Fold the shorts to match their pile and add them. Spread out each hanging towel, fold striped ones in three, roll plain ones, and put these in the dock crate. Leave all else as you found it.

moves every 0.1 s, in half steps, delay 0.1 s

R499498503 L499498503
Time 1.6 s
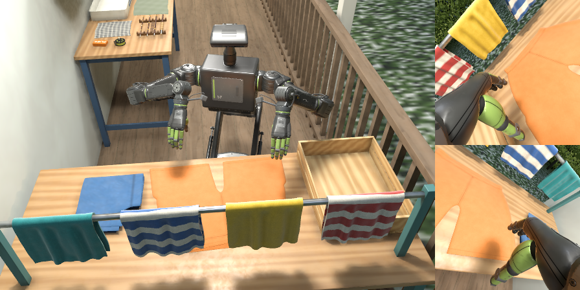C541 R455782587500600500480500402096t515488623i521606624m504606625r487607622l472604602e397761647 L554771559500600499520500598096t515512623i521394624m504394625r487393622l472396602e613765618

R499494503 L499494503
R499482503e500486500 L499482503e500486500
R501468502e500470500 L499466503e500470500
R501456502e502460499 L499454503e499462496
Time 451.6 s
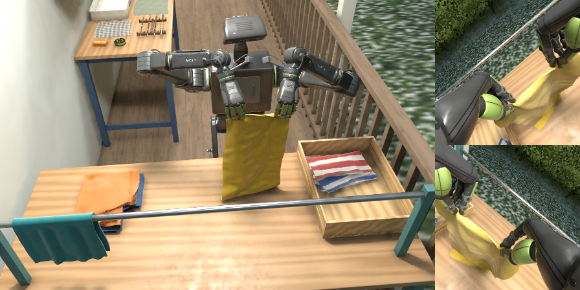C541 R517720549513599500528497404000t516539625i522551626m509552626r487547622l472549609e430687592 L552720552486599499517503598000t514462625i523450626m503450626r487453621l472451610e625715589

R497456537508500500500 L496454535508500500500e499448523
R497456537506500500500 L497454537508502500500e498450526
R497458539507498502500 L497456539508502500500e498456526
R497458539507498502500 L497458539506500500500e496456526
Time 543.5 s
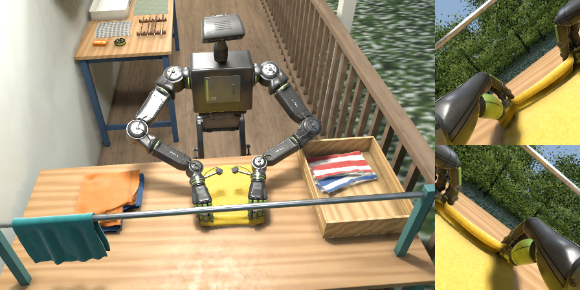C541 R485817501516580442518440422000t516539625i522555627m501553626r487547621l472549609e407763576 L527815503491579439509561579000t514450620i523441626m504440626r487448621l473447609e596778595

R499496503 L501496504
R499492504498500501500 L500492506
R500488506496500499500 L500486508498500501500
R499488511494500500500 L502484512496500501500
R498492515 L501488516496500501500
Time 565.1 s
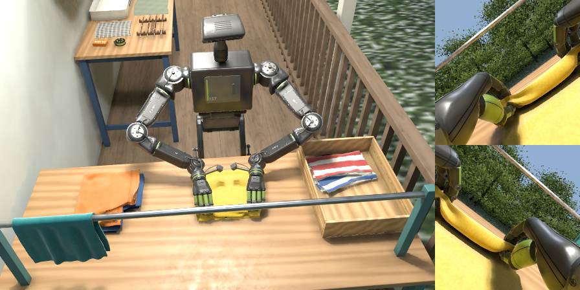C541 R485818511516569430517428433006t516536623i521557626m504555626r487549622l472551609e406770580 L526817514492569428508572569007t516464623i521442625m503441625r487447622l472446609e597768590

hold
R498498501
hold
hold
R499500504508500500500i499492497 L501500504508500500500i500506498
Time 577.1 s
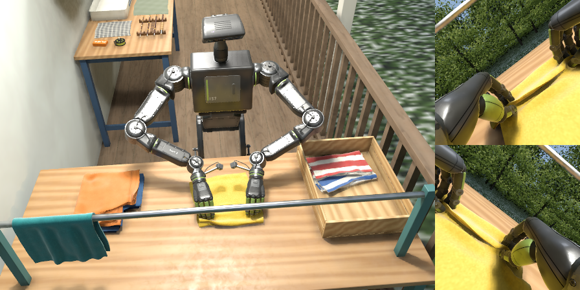C541 R486821510516586452519449416002t517536625i522555626m504553626r487548622l472549610e405764578 L525820512490586451510550586005t518466625i521446626m504446626r487452622l472451609e597762587

hold
R496502499 L504500501m501508496
R494498500499502503500 L504496499498500501500
R493494498 L503492497497500499500e499494498
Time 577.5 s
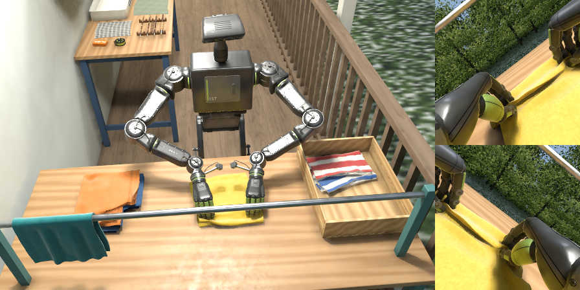C541 R486820510516586451520449416002t517537625i521556626m504553626r487548622l472549610e405764578 L525819512489586450510551586004t518465625i521446626m504446627r487452622l472451609e597762587

R492488496498502501500 L505488496496498499500e499490496
R493484492496502501500 L505484494496498499500e499494498
R495484491494502502500 L504484492494498500500e500500500
R495486489494502500500 L505486490493498498500
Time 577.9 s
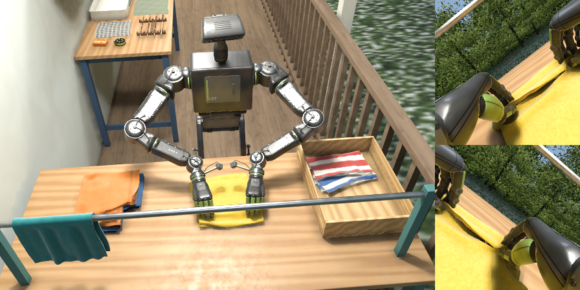C541 R485818508516585449519447417002t517537625i521556626m504553626r487547621l472549610e405763578 L525817510489584447509554584004t518465625i521446626m504447626r487453622l472451609e597761586

R496488489494502500500 L505488490493498498500
R496490487494502500500 L507488487
R496488487 L507490487496498499500
R496490489496500501500 L505490490496498499500
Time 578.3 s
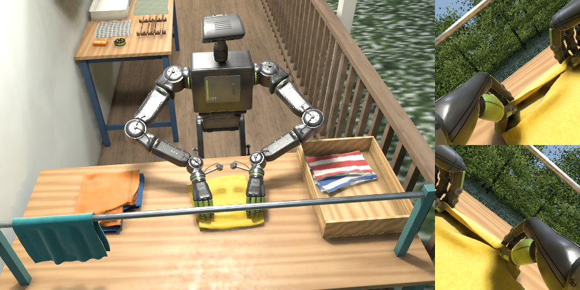C541 R486816506516583446519444419002t517537625i521556626m504553626r487547621l472549610e405763578 L525815508490582444509557582004t518465625i521446627m504447626r487453622l472451609e596761586

R495492491496500501500 L505492494496500499500t499480493
L505494496
hold
hold
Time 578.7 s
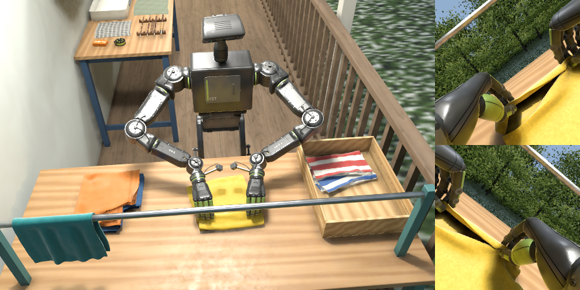C541 R486815505516582445519443420002t517537625i521556626m504553626r487547621l472549610e405763578 L525814507490581443510558581004t518465625i521445627m504447626r487453622l472451609e596761586

R496498499
L504498501500498500500
R496500499503502501500 L504500501502498499500
R495502497504502501500 L504502501
R497506497509500501500 L504504499504500499500
R499510496513500502500 L502506499506500500500
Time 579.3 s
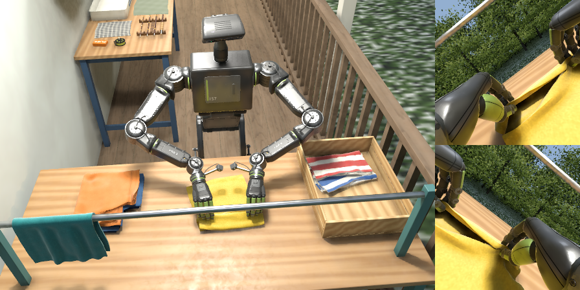C541 R486816504516584448519446418002t517537625i521556626m504553626r487547621l472549610e406763577 L525815507490583445510556582004t518465625i521445627m504447626r487453622l472451609e596761586

R499510496513500502500 L502506499506498500500
R499510496513500502500 L502506499506498500500
R499510496513500502500e511482488 L500506500506500500500
R499510498513500500500i499489496 L500506500506500500500
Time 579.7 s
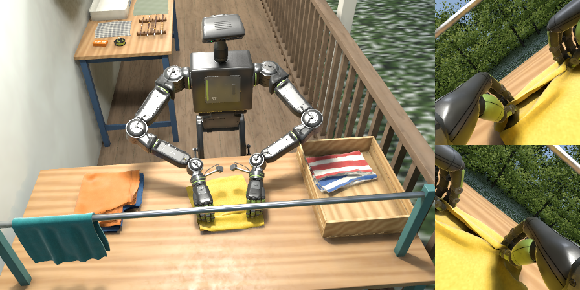C541 R486819504515589456520454413002t517537625i521555626m504553626r488547621l472549610e407760576 L525817506490585449509552585004t518465625i521446626m504447626r487453622l472451609e595760585

R500508500511500501500 L500504500506500500500
R500506500509500501500 L500502500
L502500499502500499500i499513495
hold
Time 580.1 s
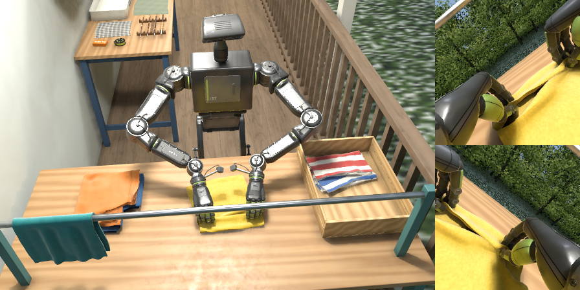C541 R486820503515591462520459411002t517537625i521555626m504553626r488547621l472549610e408758574 L525818506490587452509549586004t518465625i521446626m504447626r487453622l472451609e595760585

hold
R499506503 L501498502
hold
R499506504497500499500t500520492i499490496m500494497r500501501
R500508508491500499500t499510496i499497498m500501498r499508501l499505500
R501510510485500498500t499494499i500509500m500512500r500514501l498515501
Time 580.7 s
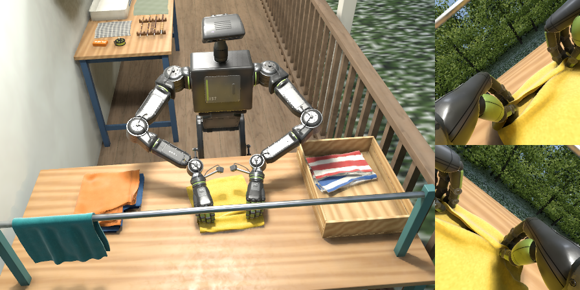C541 R486820503515590460520457412002t517537625i521556626m504553626r488547622l472549610e408760575 L525818506490587452509549587004t518465625i521446626m504447626r487453622l472451609e595760585

R502512512480500498500t499485500i500515500m500514500r499522500l499520500
R502510512483500499500t498483500i500514500m500515500r501519500l501519499
R501504510496500499500t499481500i500511499m500511499
R502502508508498500500t499480501i500504499m500505499
